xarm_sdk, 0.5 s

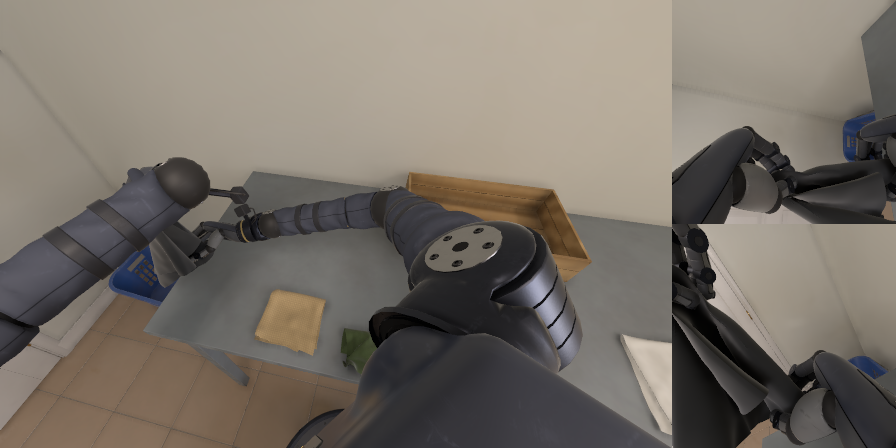R 629 -118 172, 6 94 -34, 99 -3 10, 13, tips 15 33 124, 21 60 125, 4 63 125, -12 57 122, -28 59 109. L 626 -115 334, 42 45 -79, -87 44 -21, 0, tips 19 -43 123, 22 -58 126, 4 -56 124, -13 -52 121, -27 -54 109. Base. Head -50 48. Camera 101 -61 715, 43 -51 -74, -77 -64 0
right.set_servo_cartesian([629.2, -118.0, 171.9, 163.1, -69.2, 104.3])
right.set_gripper_position(118)
right.move_thumb(14.8, 33.4, 124.1)
right.move_index(21.0, 60.5, 124.8)
right.move_middle(4.1, 62.9, 124.9)
right.move_ring(-12.5, 57.3, 121.9)
right.move_little(-27.8, 59.2, 108.9)
left.set_servo_cartesian([625.7, -114.6, 333.7, -165.1, 35.0, -108.0])
left.set_gripper_position(0)
left.move_thumb(18.8, -43.3, 122.6)
left.move_index(21.6, -57.8, 125.6)
left.move_middle(3.9, -55.6, 124.0)
left.move_ring(-12.7, -51.7, 121.2)
left.move_little(-27.4, -53.8, 109.2)
base.move(0.0, 0.0, 0.0)
head.move(-50.0, 48.0)

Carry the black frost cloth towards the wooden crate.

right.set_servo_cartesian([629.4, -107.3, 168.3, 163.0, -69.2, 104.4])
right.set_gripper_position(268)
right.move_thumb(14.8, 24.0, 124.1)
right.move_index(21.0, 69.7, 124.8)
right.move_middle(4.1, 69.0, 124.9)
right.move_ring(-12.5, 70.2, 121.9)
right.move_little(-27.9, 71.6, 109.3)
left.set_servo_cartesian([625.6, -114.7, 333.9, -165.1, 35.0, -108.0])
left.move_thumb(17.1, -57.7, 116.5)
left.move_index(19.9, -45.9, 120.7)
left.move_middle(4.2, -52.4, 122.5)
base.move(0.1, 0.0, 0.0)
